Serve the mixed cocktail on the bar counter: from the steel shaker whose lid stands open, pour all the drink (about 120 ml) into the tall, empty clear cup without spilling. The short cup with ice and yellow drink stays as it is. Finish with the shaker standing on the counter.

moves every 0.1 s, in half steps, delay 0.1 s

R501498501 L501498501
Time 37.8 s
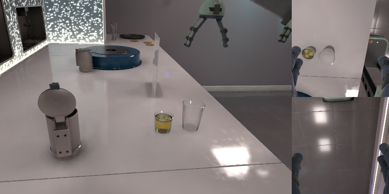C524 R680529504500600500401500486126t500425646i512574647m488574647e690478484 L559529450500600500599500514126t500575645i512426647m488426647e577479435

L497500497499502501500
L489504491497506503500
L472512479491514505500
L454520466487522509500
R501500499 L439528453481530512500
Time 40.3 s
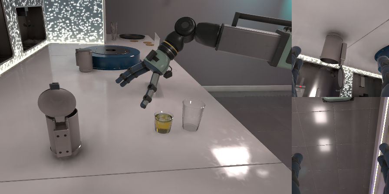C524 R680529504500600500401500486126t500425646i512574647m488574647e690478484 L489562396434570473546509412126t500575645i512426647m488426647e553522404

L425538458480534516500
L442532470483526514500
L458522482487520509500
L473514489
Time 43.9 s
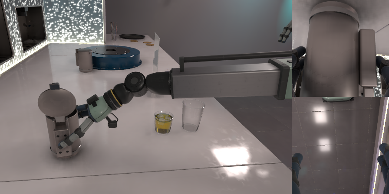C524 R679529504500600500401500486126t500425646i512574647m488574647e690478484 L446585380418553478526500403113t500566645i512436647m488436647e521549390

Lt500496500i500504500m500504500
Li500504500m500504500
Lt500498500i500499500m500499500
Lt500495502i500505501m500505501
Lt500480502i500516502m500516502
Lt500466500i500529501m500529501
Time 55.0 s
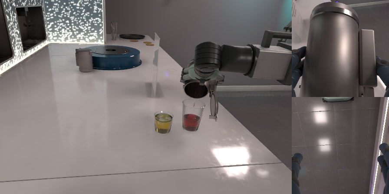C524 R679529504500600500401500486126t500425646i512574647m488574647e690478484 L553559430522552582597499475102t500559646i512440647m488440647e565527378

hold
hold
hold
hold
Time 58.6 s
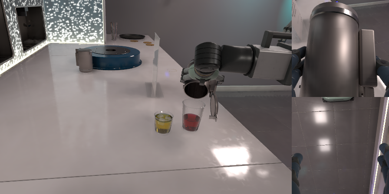C524 R679529504500600500401500486126t500425646i512574647m488574647e690478484 L553559430522552582597499475102t500559646i512440647m488440647e565527378

hold
hold
hold
hold
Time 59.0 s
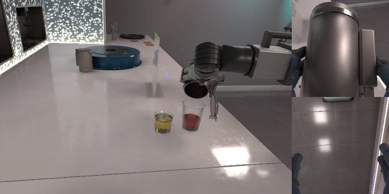C524 R679529504500600500401500486126t500425646i512574647m488574647e690478484 L553559430522552582597499475102t500559646i512440647m488440647e565527378

L503496503496500501500
L504496507490500504500
L505498514479500506500
L508500520467500509500
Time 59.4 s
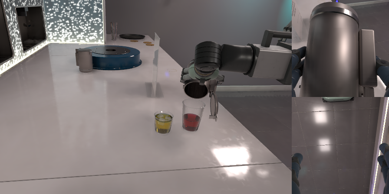C524 R679529504500600500401500486126t500425646i512574647m488574647e690478484 L553559431521555581597500474102t500559646i512440647m488440647e566525380

L508500523457500510500
L508498523451500513500
L508496520450500514500
L505492517450500514500
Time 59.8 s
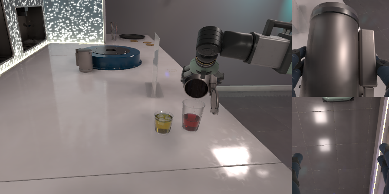C524 R679529504500600500401500486126t500425646i512574647m488574647e690478484 L554560433519570569597499474102t500559646i512440647m488440647e568520387

L505490514450500514500
L504488510450500514500
L505488509450500514500
L500488508451500515500
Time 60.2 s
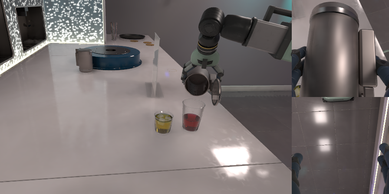C524 R679529504500600500401500486126t500425646i512574647m488574647e690478484 L555560435513588547597500475102t500559646i512440647m488440647e571511399

L482484516457508518500
L455478523465514521500
L420478517470520523500
L389482505472524526500
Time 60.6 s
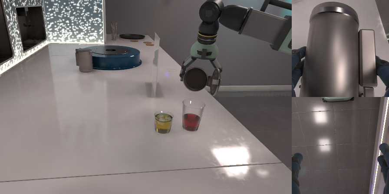C524 R680529504500600500401500486126t500425646i512574647m488574647e690478484 L552559437505597524596503471102t500559646i512440647m488440647e572506412

L369488491472526526500
L361492480472526529500
L358496471472526529500
L360498464472526529500
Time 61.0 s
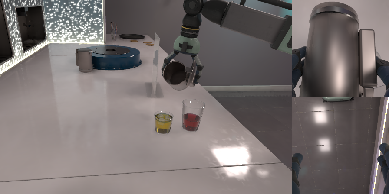C524 R679529504500600500401500486126t500425646i512574647m488574647e690478484 L533558436493599509590510458102t500559646i512440647m488440647e559503420

L363502459472526529500
L363504453472526529500
L364506449472528529500
L366506442472528529500
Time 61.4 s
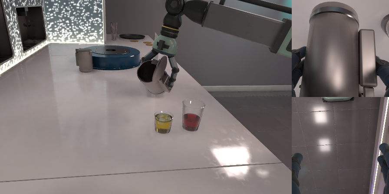C524 R679529504500600500401500486126t500425646i512574647m488574647e690478484 L510559430478598496581516444102t500559646i512440647m488440647e546504422

L370508438472528529500
L372510433472526529500
L375512428472526529500
L378516422471526530500
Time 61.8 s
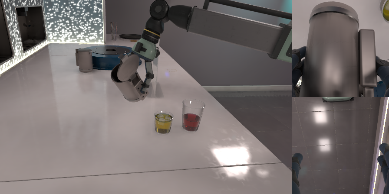C524 R679529504500600500401500486126t500425646i512574647m488574647e690478484 L486561420461591485567518428102t500560646i512440647m488440647e532510419

L383518415471526530500
L388520410471526530500
L394524402472526529500
L403530396472528529500
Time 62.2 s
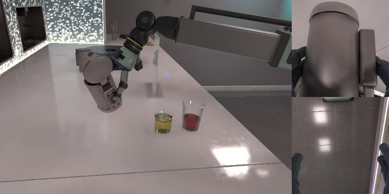C524 R679529504500600500401500486126t500425646i512574647m488574647e690478484 L466564407445581479554515417102t500560646i512440647m488440647e523518411

L413538390472528529500
L425548387472526529500
L440560398471526530500
L458572414471526530500
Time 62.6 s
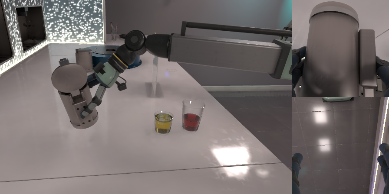C524 R679529504500600500401500486126t500425646i512574647m488574647e690478484 L453570392432570477541510409102t500560646i512440647m488440647e519527401

L475572441475524526500
L490562466481518518500
L498544483488512511500
L502528493
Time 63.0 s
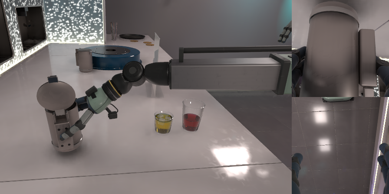C524 R679529504500600500401500486126t500425646i512574647m488574647e690478484 L446582381420555478527501404102t500559646i512440647m488440647e520546391

hold
hold
L503500500
hold
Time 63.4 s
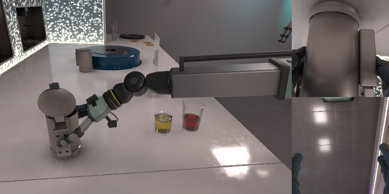C524 R680529504500600500401500486126t500425646i512574647m488574647e690478484 L446585380418554479525500403102t500559646i512440647m488440647e521548390

hold
hold
Lt500465498i500534500m500534500
hold
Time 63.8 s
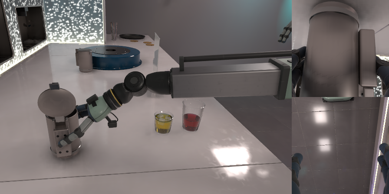C524 R680529504500600500401500486126t500425646i512574647m488574647e690478484 L446585380418554479525500403102t500559646i512440647m488440647e521548390

hold
hold
hold
hold
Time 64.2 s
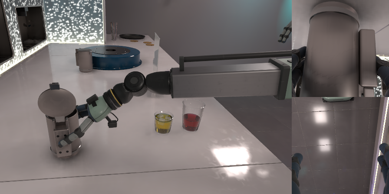C524 R680529504500600500401500486126t500425646i512574647m488574647e690478484 L446585380418554479525500403102t500560646i512440647m488440647e521548390

hold
hold
R501498501
hold
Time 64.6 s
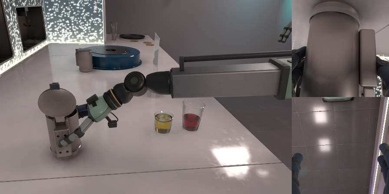C524 R680529504500600500401500486126t500425646i512574647m488574647e690478484 L446585380418554479525500403102t500560646i512440647m488441647e521548390

hold
hold
L501502501499500501500t500470500i500529501m500528501
Lt500487501i500512501m500512501
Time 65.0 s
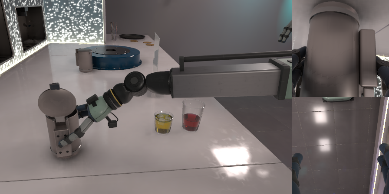C524 R680529504500600500401500486126t500425646i512574647m488574647e690478484 L446585380418554479525500403102t500560646i512440647m488441647e521548390

Lt500501500i500499500m500499500
Lt500503500i500497500m500497500
Lt500504500i500495500m500495500
Lt500508500i500490500m500490500
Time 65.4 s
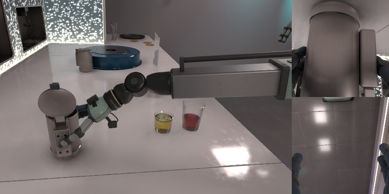C524 R680529504500600500401500486126t500425646i512574647m488574647e690478484 L446585380418553479525500403107t500563645i512438647m488438647e521549390

Lt500509500i500493500m500492500
Lt500505500i500497500m500496500
hold
L501496499
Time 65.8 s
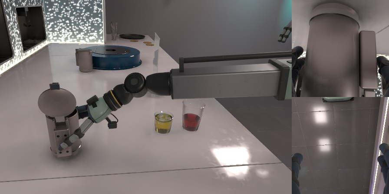C524 R679529504500600500401500486126t500425646i512574647m488574647e690478484 L446586381418553479525500403124t500571645i512430647m488429647e521549390

L503496500t500502500i500497500m500498500
L508494500t500504500i500495500m500496500
L518490505t500504500
L536484510
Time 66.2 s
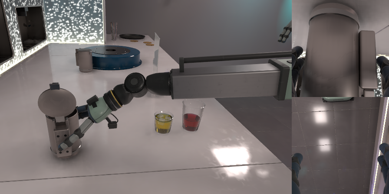C524 R679529504500600500401500486126t500425646i512574647m488574647e690478484 L446585380418553479525500403126t500573645i512428647m488428647e521549390

L556478516
L577468521
L591458524
L597450524
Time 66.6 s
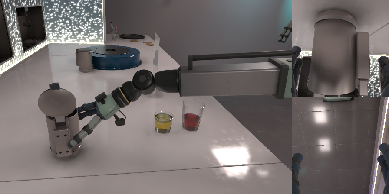C524 R679529504500600500401500486126t500425646i512574647m488574647e690478484 L453583382418553479525500403126t500575645i512426647m488426647e528547392

L598444526
L593442526
L586440524
L569450518
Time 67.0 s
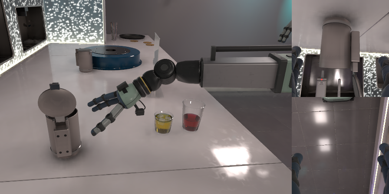C524 R679529504500600500401500486126t500425646i512574647m488574647e690478484 L468575386418553479525500403126t500575645i512426647m488426647e543540394

L551460513
L529474508
L515486505
hold
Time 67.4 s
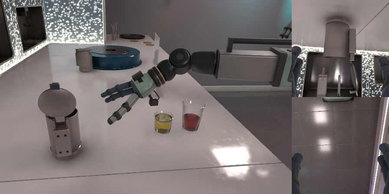C524 R680529504500600500401500486126t500425646i512574647m488574647e690478484 L478568389418553479525500403126t500575645i512426647m488426647e552534396

hold
hold
hold
hold
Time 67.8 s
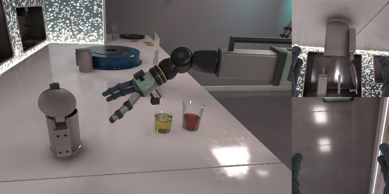C524 R679529504500600500401500486126t500425646i512574647m488574647e690478484 L478568389418553479525500403126t500575645i512426647m488426647e553534396

hold
hold
hold
hold
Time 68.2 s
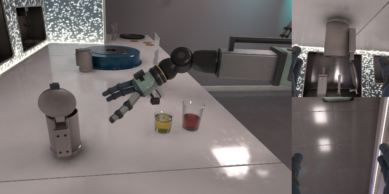C524 R679529504500600500401500486126t500425646i512574647m488574647e690478484 L478568389418553479525500403126t500575645i512426647m488426647e553534396

hold
hold
hold
hold
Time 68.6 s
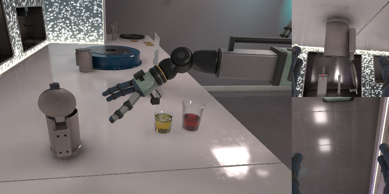C524 R679529504500600500401500486126t500425646i512574647m488574647e690478484 L478568389418553479525500403126t500575645i512426647m488426647e553534396

hold
hold
hold
hold
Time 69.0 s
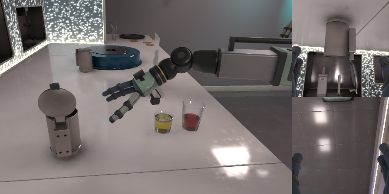C524 R679529504500600500401500486126t500425646i512574647m488574647e690478484 L478568389418553479525500403126t500575645i512426647m488426647e553534396

done
